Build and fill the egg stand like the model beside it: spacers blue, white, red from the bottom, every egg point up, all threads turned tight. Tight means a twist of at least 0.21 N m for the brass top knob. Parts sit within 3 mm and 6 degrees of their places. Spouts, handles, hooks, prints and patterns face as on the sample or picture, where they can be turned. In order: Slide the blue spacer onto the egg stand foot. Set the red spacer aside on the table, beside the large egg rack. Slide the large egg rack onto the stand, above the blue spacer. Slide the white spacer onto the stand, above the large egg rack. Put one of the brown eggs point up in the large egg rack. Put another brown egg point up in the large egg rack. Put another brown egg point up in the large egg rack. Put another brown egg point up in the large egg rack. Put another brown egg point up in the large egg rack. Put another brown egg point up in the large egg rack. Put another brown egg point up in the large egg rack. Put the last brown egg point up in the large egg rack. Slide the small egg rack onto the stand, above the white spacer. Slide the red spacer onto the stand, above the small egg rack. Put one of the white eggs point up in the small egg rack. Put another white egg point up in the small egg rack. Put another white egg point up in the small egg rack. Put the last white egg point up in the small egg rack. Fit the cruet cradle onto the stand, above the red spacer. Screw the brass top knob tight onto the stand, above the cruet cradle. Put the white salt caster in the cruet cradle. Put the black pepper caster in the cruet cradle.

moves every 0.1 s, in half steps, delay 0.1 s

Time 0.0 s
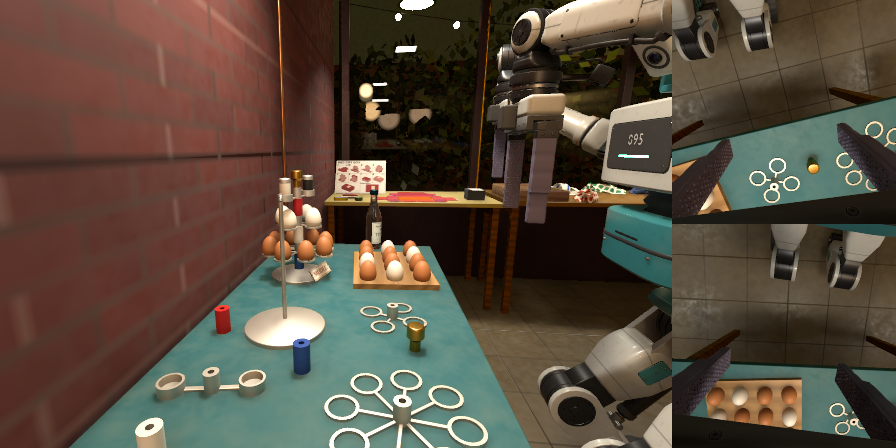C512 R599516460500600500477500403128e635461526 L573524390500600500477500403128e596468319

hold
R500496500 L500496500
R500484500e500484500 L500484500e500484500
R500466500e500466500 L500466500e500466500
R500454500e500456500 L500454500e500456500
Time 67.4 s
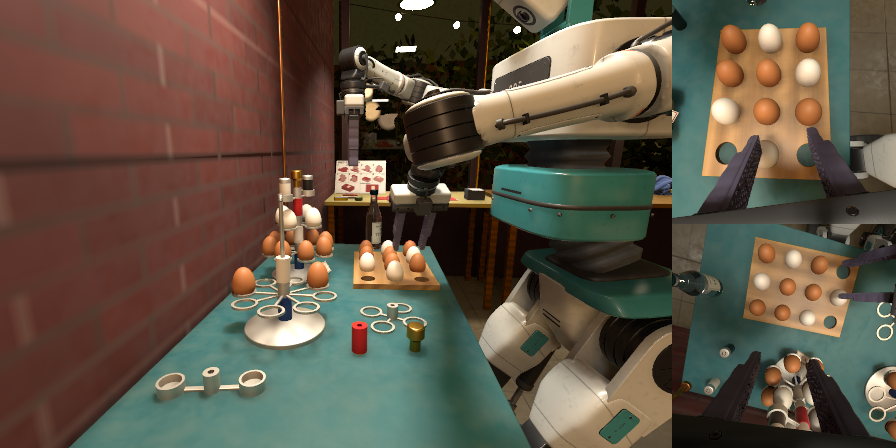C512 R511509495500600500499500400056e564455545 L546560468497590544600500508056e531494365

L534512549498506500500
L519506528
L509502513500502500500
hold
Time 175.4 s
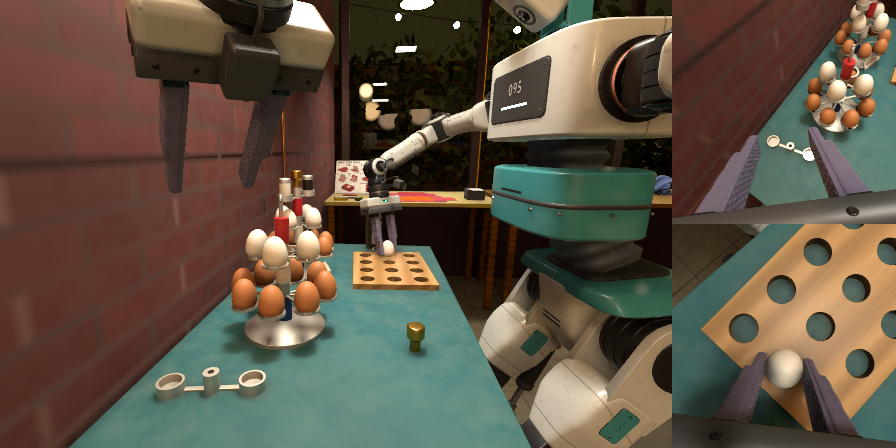C512 R539578512514597478415500448043e590481559 L466506340463571560585500553059e564475298

R498474496
R485462475500508500500
R473454453500516500500e475492495
R460450434500520500500e456490489
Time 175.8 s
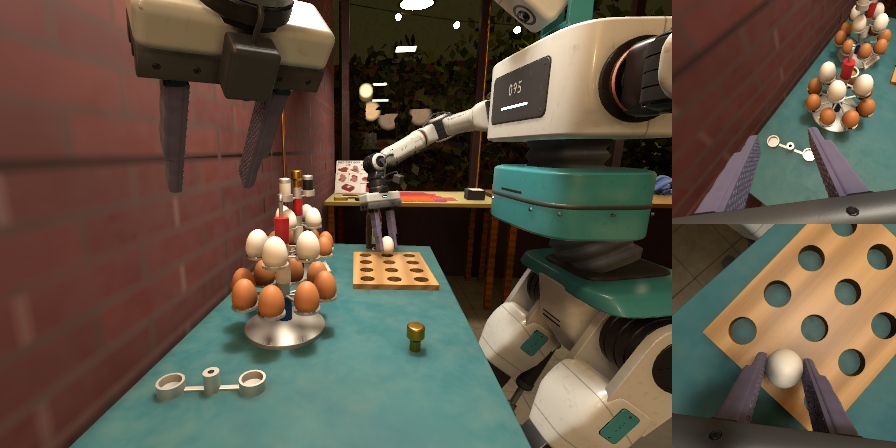C512 R538573510513597478413500450043e590480559 L466506340463571560585500553059e564475298

R456448426500522500500
R453448423498524500500
R451450421498524500500
R451452421498522500500
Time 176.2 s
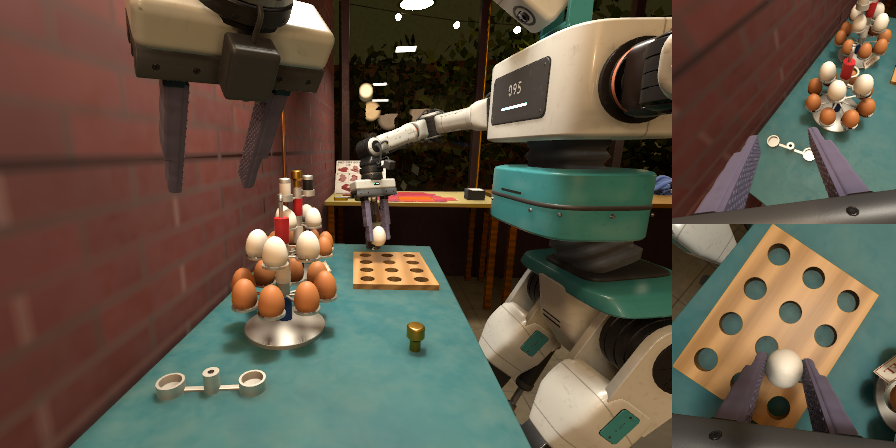C512 R529562495509597476406500465043e580478556 L466506340463571560585500553059e564475298

R449454419500522500500
R449456419500524500500
R449456419500524502500
R447458419498522502500e436482453
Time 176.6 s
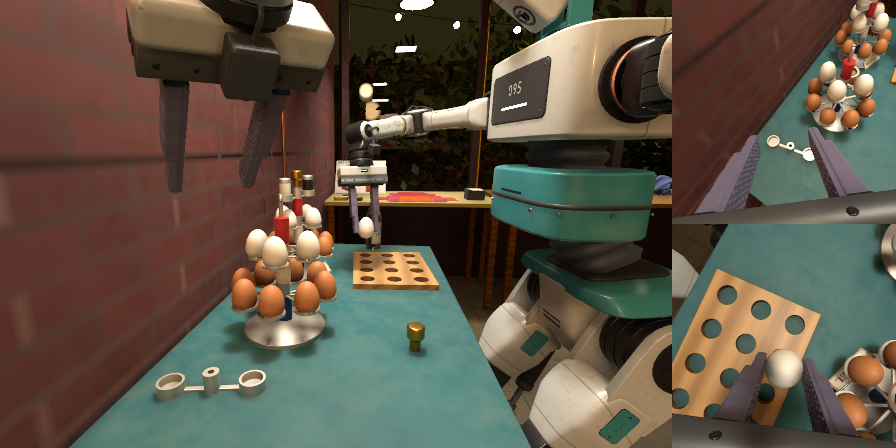C512 R517552477506597475402501482043e565477548 L466506340463571560585500553059e564475298

R447462419498520502500e438478445
R447464419498520500500
R445466420500520500500
R443470418500520502500
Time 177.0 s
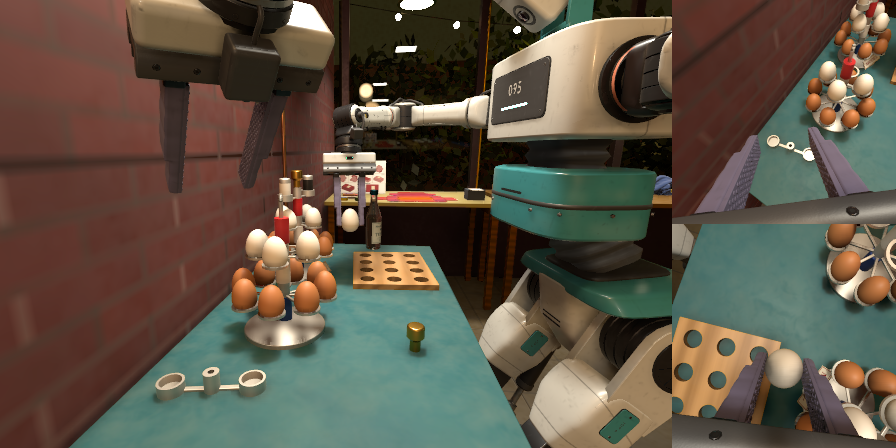C512 R506543459501597474400501498043e551473536 L466506340463571560585500553059e564475298

R443472418498520502500
R441476418498518502500
R439482418500516502500
R437490418500514502500
